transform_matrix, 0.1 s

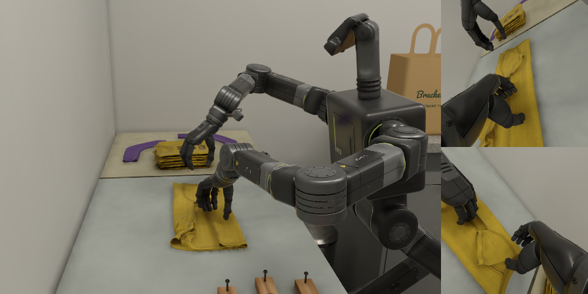R 512 -149 104, 0 0 -100, 94 33 0, 42, tips 14 18 124, 21 76 125, 4 76 125, -13 76 122, -28 78 109. L 470 32 31, 0 0 -100, -42 91 0, 52, tips 15 -14 124, 21 -80 125, 4 -81 126, -13 -79 122, -27 -81 109. Base. Camera 607 1147 587, -12 -94 -31, -99 12 1
right matrix: -0.331 0.943 0.000 0.512 0.943 0.331 -0.002 -0.149 -0.002 -0.001 -1.000 0.104; gripper: 0.042; thumb: 0.014 0.018 0.124; index: 0.021 0.076 0.125; middle: 0.004 0.076 0.125; ring: -0.013 0.076 0.122; little: -0.028 0.078 0.109
left matrix: -0.905 -0.425 -0.003 0.470 -0.425 0.905 0.000 0.032 0.003 0.002 -1.000 0.031; gripper: 0.052; thumb: 0.015 -0.014 0.124; index: 0.021 -0.080 0.125; middle: 0.004 -0.081 0.126; ring: -0.013 -0.079 0.122; little: -0.027 -0.081 0.109
base: 0.000 0.000 0.000

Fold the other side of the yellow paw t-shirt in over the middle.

right matrix: -0.428 0.904 -0.001 0.507 0.904 0.428 -0.002 -0.138 -0.001 -0.002 -1.000 0.100; gripper: 0.044; thumb: 0.015 0.017 0.124; middle: 0.004 0.077 0.125; little: -0.028 0.079 0.109
left matrix: -0.903 -0.429 -0.001 0.473 -0.429 0.903 0.003 0.037 -0.001 0.003 -1.000 0.046; gripper: 0.025; thumb: 0.016 -0.036 0.120; index: 0.021 -0.068 0.124; middle: 0.004 -0.074 0.125; ring: -0.013 -0.075 0.122; little: -0.027 -0.078 0.109
